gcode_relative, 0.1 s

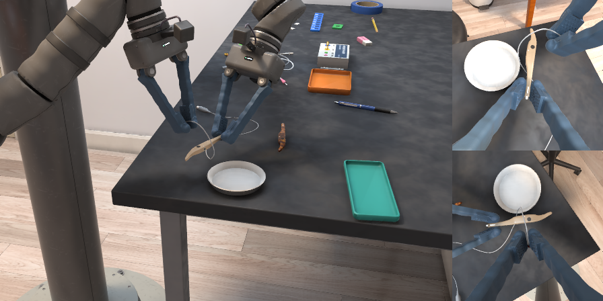R 428 -97 88, 34 2 -94, -18 -98 -8, 2. L 473 -36 53, -13 -61 -78, -98 21 0, 6. Camera 869 -792 487, -40 78 -48, 89 46 0

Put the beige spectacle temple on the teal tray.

T1 G91 G1 X4.2 Y-0.5 Z2.2 A0.4 B3.1 C-0.1 S0.0
T2 G91 G1 X-2.2 Y0.7 Z0.4 A-0.5 B-0.6 C-0.1 S0.1
